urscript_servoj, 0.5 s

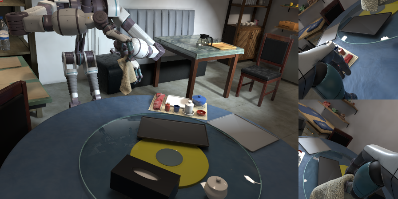R joints 107 39 -80 108 49 -58 50, 790 8 366, 25 13 -96, 85 44 28, 3, tips 22 50 152, 31 73 155, 6 72 154. L joints 60 42 -54 130 19 -109 85, 590 151 145, 0 -1 -100, -89 -46 0, 50, tips 21 -23 153, 30 -93 154, 6 -93 154. Torso joints 482. Base. Camera 2048 -608 794, -76 48 -43, 49 86 9
servoj([1.8643, 0.6802, -1.4018, 1.8859, 0.8571, -1.0171, 0.8710]) # right
rq_move(250) # right
set_thumb([0.022, 0.050, 0.152]) # right
set_index([0.031, 0.073, 0.155]) # right
set_middle([0.006, 0.072, 0.154]) # right
servoj([1.0537, 0.7295, -0.9494, 2.2646, 0.3318, -1.9017, 1.4770]) # left
rq_move(148) # left
set_thumb([0.021, -0.023, 0.153]) # left
set_index([0.030, -0.093, 0.154]) # left
set_middle([0.006, -0.093, 0.154]) # left
set_torso([0.482])
set_base([0.000, 0.000, 0.0000])

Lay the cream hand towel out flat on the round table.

servoj([1.8554, 0.7068, -1.3900, 1.9494, 0.8225, -1.0498, 0.9192]) # right
rq_move(255) # right
set_thumb([0.024, 0.068, 0.145]) # right
set_index([0.030, 0.057, 0.149]) # right
set_middle([0.006, 0.065, 0.151]) # right
